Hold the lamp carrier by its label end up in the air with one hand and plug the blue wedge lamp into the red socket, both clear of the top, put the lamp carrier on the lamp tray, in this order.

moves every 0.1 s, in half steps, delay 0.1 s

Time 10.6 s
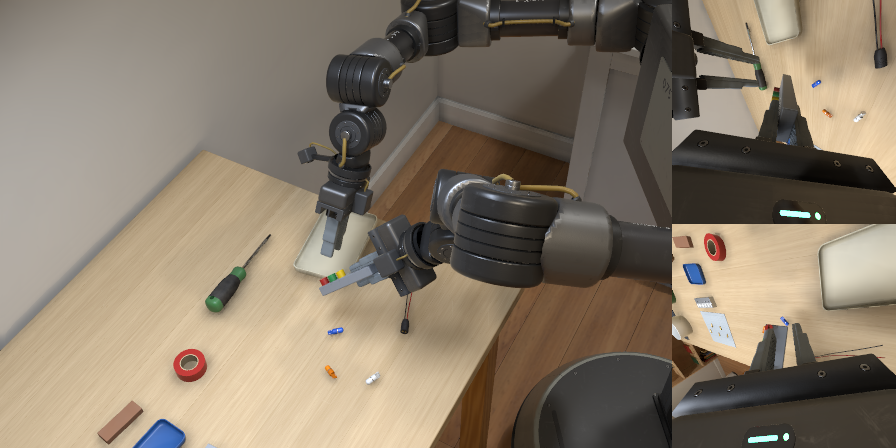C546 R477756475469589465529543585024e525697553 L489752457434570526542564436015e532659392

R517536443550462558500 L537498381545498470500
R514538445546464556500 L536496384546498471500e599572291
R509544448540468548500 L533496386544496472500e611572319
R502552459529478536500 L528496403535496477500
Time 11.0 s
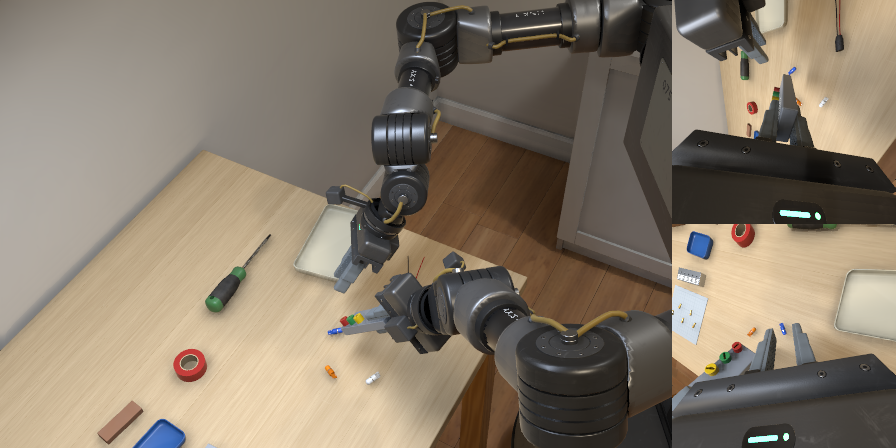C546 R480764464444581482494517598024e522697536 L495752435447572545557569456015e545669350

R494562475518486521500e508548460 L520496429527498483500
R488562491508494511500e508550484 L513498461516500488500
R487550499502498503500e506538498 L504500485
R491530502 L500498497502500499500
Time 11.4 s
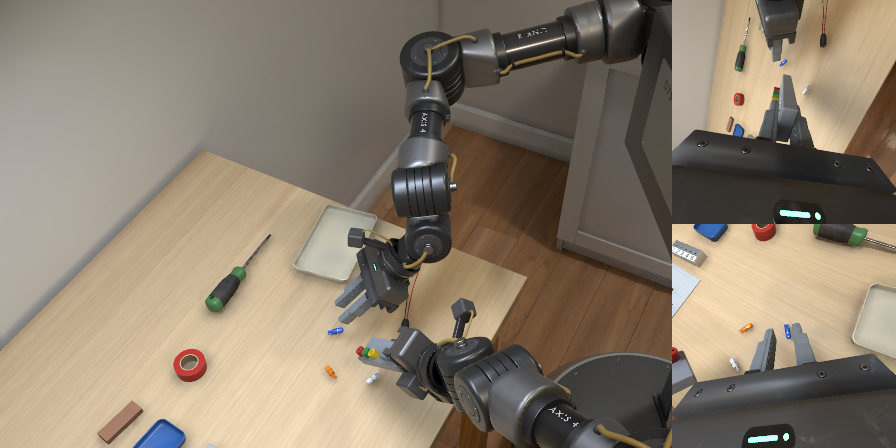C546 R479775458432572487481500598024e523705527 L500751419455568558566569471015e560677331

R496516501
hold
hold
hold
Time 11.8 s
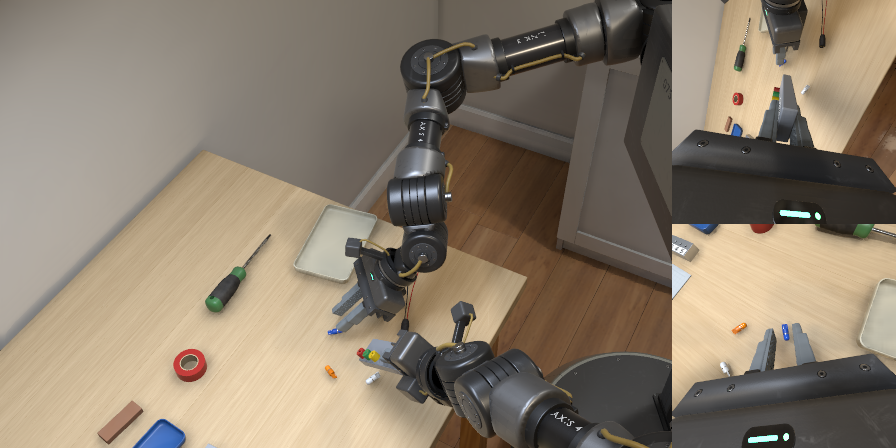C546 R478779458432572487481500598024e524707527 L500751419455568558567569471015e561677330

hold
hold
R499508498
R496516498
